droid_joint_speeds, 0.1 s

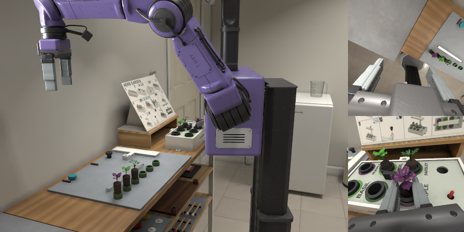R joints 89 124 39 61 46 -74 74, 148 -763 99, 92 -5 -40, -6 -100 -1, 28. L joints 154 13 23 69 15 -110 51, 544 219 484, 0 0 -100, 0 -100 0, 94. Torso joints 822. Base. Camera 153 1105 613, 7 -97 -24, -100 -7 -1

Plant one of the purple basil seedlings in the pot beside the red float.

[-0.02, 0.02, 0.01, 0.05, 0.00, 0.03, -0.03, 0.54, 0.00, 0.00, 0.00, 0.00, 0.00, 0.00, 0.00, 0.00, 0.000, 0.000, 0.000, 0.00]
